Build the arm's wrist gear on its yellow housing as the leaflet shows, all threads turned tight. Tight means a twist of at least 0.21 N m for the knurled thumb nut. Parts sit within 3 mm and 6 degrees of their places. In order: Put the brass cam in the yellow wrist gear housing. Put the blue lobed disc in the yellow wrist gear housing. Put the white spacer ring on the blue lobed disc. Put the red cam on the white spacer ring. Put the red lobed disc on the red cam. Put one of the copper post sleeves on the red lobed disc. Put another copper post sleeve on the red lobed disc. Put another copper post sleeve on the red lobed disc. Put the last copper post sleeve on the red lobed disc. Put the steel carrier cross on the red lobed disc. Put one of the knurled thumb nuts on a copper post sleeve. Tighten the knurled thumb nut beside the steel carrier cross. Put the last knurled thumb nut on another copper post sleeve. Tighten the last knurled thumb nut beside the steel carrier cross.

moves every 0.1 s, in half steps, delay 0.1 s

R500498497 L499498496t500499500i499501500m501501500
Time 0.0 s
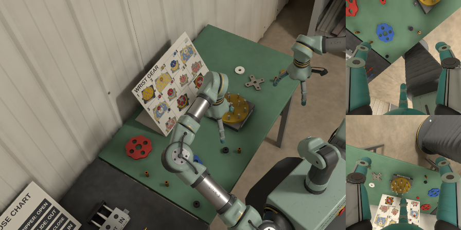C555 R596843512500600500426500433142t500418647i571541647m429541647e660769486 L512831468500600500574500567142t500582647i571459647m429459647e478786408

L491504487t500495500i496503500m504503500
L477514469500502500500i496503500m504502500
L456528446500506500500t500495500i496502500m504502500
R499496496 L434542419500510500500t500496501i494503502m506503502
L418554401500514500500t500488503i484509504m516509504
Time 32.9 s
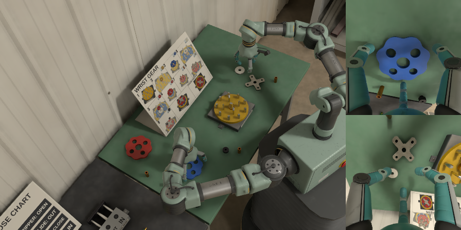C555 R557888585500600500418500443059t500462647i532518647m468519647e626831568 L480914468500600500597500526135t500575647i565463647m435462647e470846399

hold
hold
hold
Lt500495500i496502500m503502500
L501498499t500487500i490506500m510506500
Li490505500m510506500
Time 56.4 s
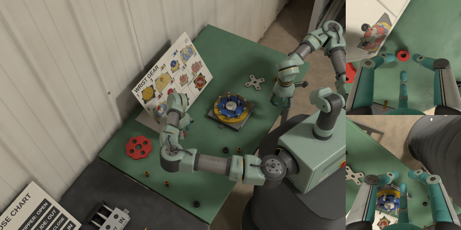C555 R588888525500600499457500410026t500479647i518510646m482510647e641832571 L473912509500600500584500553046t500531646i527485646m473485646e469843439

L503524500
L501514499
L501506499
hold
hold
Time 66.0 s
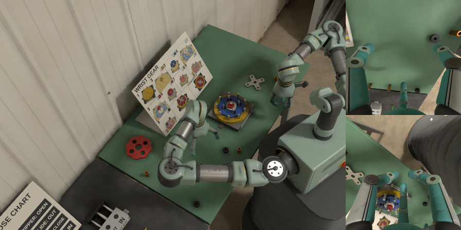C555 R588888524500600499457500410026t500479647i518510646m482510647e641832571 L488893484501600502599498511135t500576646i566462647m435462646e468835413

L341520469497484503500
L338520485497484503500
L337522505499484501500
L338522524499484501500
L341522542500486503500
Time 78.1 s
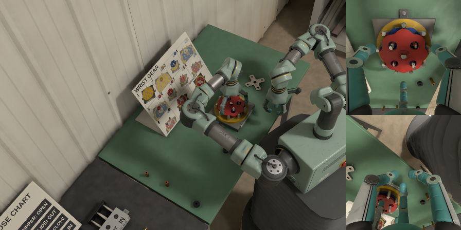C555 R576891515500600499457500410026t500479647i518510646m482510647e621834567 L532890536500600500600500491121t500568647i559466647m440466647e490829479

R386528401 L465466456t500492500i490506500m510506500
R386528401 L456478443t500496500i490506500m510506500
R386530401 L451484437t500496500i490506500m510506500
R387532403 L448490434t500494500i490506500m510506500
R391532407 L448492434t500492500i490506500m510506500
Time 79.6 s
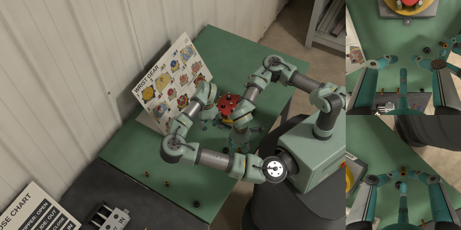C555 R537904482500600500457500410026t500479647i518510646m482510647e578843539 L502885500500600500600500491030t500525647i518489647m481489647e471827437

L448498434t500499500i499501500m502501500
R503498500 L448498434t500492499i494503498m506504498
L448498434t500488496i489506494m511506494
L449500433t500500501i504498502m496498502
L448500434t500503502
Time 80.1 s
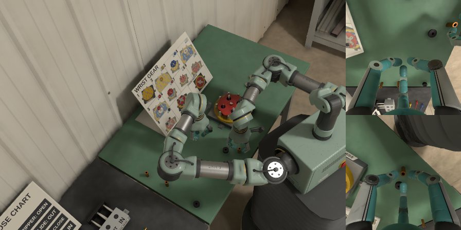C555 R537904482500600500457500410026t500479647i518510646m482510647e578843539 L491885486500600500600500491007t500516644i508495642m492495642e469829420

L448500434
L448502434
L451502437m498499500
L455506441i501499500
L464508452
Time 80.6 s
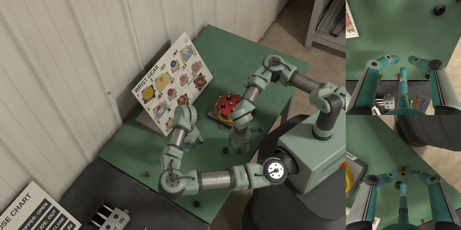C555 R537904482500600500457500410026t500479647i518510646m482510647e578843539 L481886474500600500600500491025t500521646i518490647m482490647e470833405

L475508466
L487506480
hold
hold
hold
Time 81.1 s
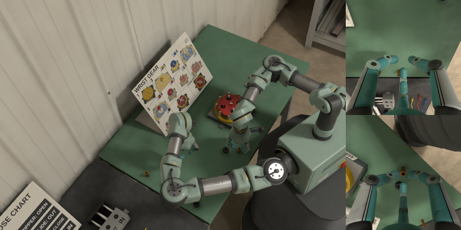C555 R537904482500600500457500410026t500479647i518510646m482510647e578843539 L478888469500600500600500491026t500521646i518489647m482490646e471835400

hold
hold
hold
hold
L504496502
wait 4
R501510499
R503522497
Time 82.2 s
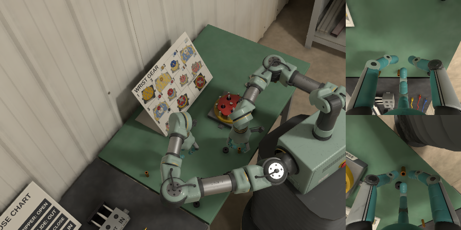C555 R537904482500600500457500410026t500479647i518510646m482510647e578843539 L478888470500600500600500491026t500521646i518489647m482490646e471834400

R503528497
R503524500t500505500i497498500m504498500
R503518500i496498500
R503512500t500506500i496498500m505497500
Rt500506500i496498500m505497500
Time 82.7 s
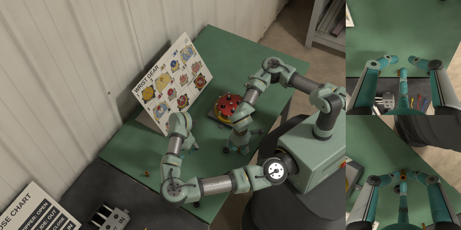C555 R537909482500600500457500410018t500484647i515508647m485509647e578846539 L478888470500600500600500491026t500521646i518489647m482490646e471834400

Rt500506500i496498500m505497500
Ri496498500m505497500
Rt500503498i497499498m503498498
Rt500506496i493496496m508495495
Rt500510494i489493493m512493492
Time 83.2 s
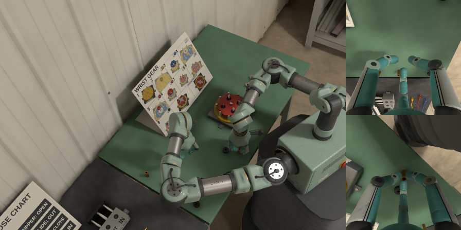C555 R537910482500600500457500410011t500488647i513507646m488507647e578847539 L478888470500600500600500491026t500521646i518489647m482490646e471834400

Rt500510495i488493493m513492492
hold
Rm511493493
hold
hold
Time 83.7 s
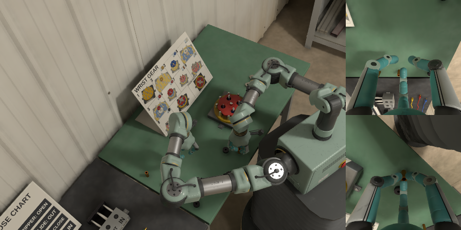C555 R537910482500600500457500410010t500489646i512507646m489507646e578847539 L478888470500600500600500491026t500521646i518489647m482490646e471834400

R504486499
R503472503
R502450526
R502436555500502500500
R498424593500504500500
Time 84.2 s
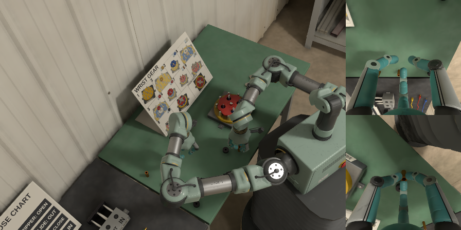C555 R537904485500600500457500410010t500489646i512507646m489507646e580842541 L478888470500600500600500491026t500521646i518489647m482490646e471834400

R498420623500508500500
R498420643500508500500
R499424650500510500500
R499430647500508500500
R499438639500508500500
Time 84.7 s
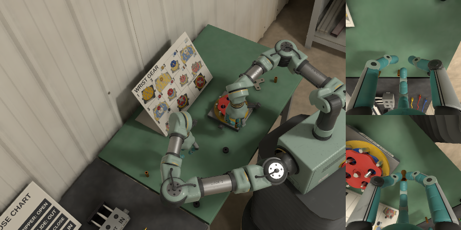C555 R536890511500600500452500412010t500489646i512507646m489507646e593831552 L478888470500600500600500491026t500521646i518489647m482490646e471834400

R500456616
R502474588500504500500
R502488552
R502494526
hold
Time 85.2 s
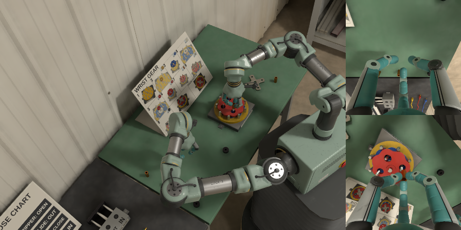C555 R535884528501600499450500413010t500489646i512507646m489507646e600827555 L478888470500600500600500491026t500521646i518489647m482490646e471835400

R503498503501500501500
hold
hold
R504506502
R503514503497500500500i487494493m510492493
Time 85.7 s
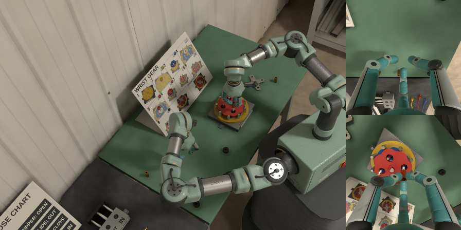C555 R535885529500600500450500413010t500489646i512507646m489507646e600827556 L478888470500600500600500491026t500521646i518489647m482490646e471835400

R503516503
R503516500
R503518500
R503526497
R503536500
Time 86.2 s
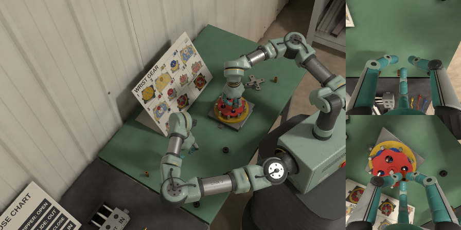C555 R535889529501600499450499413010t500489646i512507646m489506646e600830556 L478888470500600500600500491026t500521646i518489647m482490646e471835400

R503544500
R503544500
R503538500
R501528499i489493493m511493494
R501520499t500507497i491495496m509495496
